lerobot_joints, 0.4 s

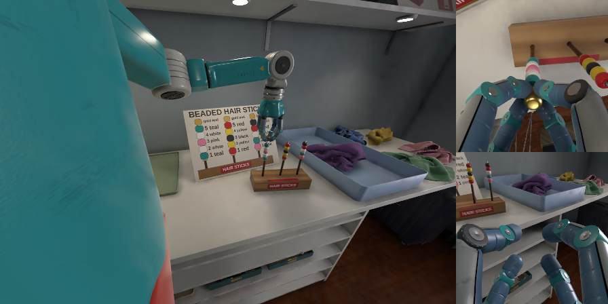R joints 3 28 -71 108 -88 -40 -123, 321 -28 146, 85 53 -1, 38 -61 -70, 30, tips 0 -22 123, 22 0 123, 0 21 123, -22 0 123. L joints 42 56 -32 83 -114 97 36, 496 418 209, 0 1 -100, 98 21 0, 10, tips 0 11 123, 10 0 123, 0 -12 123, -13 0 123. Torso joints 567. Base. Head 58 28. Camera 124 77 409, 47 75 -47, 85 -53 0
{"right_j1.pos": 2.9, "right_j2.pos": 28.5, "right_j3.pos": -70.6, "right_j4.pos": 107.8, "right_j5.pos": -87.9, "right_j6.pos": -40.2, "right_j7.pos": -123.0, "right_grip.pos": 23, "right_thumb_x.pos": 0.0, "right_thumb_y.pos": -21.7, "right_thumb_z.pos": 123.1, "right_index_x.pos": 21.5, "right_index_y.pos": 0.0, "right_index_z.pos": 123.0, "right_middle_x.pos": 0.0, "right_middle_y.pos": 21.2, "right_middle_z.pos": 123.2, "right_ring_x.pos": -21.5, "right_ring_y.pos": 0.0, "right_ring_z.pos": 123.0, "left_j1.pos": 41.6, "left_j2.pos": 55.6, "left_j3.pos": -32.0, "left_j4.pos": 83.1, "left_j5.pos": -114.0, "left_j6.pos": 97.5, "left_j7.pos": 35.7, "left_grip.pos": 8, "left_thumb_x.pos": 0.0, "left_thumb_y.pos": 11.5, "left_thumb_z.pos": 122.9, "left_index_x.pos": 10.2, "left_index_y.pos": 0.0, "left_index_z.pos": 122.8, "left_middle_x.pos": 0.0, "left_middle_y.pos": -11.7, "left_middle_z.pos": 123.4, "left_ring_x.pos": -13.4, "left_ring_y.pos": 0.0, "left_ring_z.pos": 122.6, "t1.pos": 566.5, "forward.pos": 0.0, "left.pos": 0.0, "turn_left.pos": 0.0, "pan.pos": 58.1, "tilt.pos": 28.0}

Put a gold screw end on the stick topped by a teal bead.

{"right_j1.pos": 2.9, "right_j2.pos": 28.5, "right_j3.pos": -70.6, "right_j4.pos": 107.8, "right_j5.pos": -87.9, "right_j6.pos": -40.2, "right_j7.pos": -123.0, "right_grip.pos": 23, "right_thumb_x.pos": 0.0, "right_thumb_y.pos": -21.8, "right_thumb_z.pos": 122.8, "right_index_x.pos": 21.3, "right_index_y.pos": 0.0, "right_index_z.pos": 123.2, "right_middle_x.pos": 0.0, "right_middle_y.pos": 21.5, "right_middle_z.pos": 123.3, "right_ring_x.pos": -21.3, "right_ring_y.pos": 0.0, "right_ring_z.pos": 123.2, "left_j1.pos": 41.1, "left_j2.pos": 55.2, "left_j3.pos": -32.4, "left_j4.pos": 82.6, "left_j5.pos": -114.5, "left_j6.pos": 96.5, "left_j7.pos": 35.5, "left_grip.pos": 0, "left_thumb_x.pos": -1.0, "left_thumb_y.pos": 2.4, "left_thumb_z.pos": 117.9, "left_index_x.pos": -1.0, "left_index_y.pos": 1.0, "left_index_z.pos": 116.8, "left_middle_x.pos": -3.0, "left_middle_y.pos": 2.3, "left_middle_z.pos": 115.4, "left_ring_x.pos": 0.2, "left_ring_y.pos": 1.0, "left_ring_z.pos": 115.8, "t1.pos": 566.5, "forward.pos": 0.0, "left.pos": 0.0, "turn_left.pos": 0.0, "pan.pos": 58.1, "tilt.pos": 28.0}
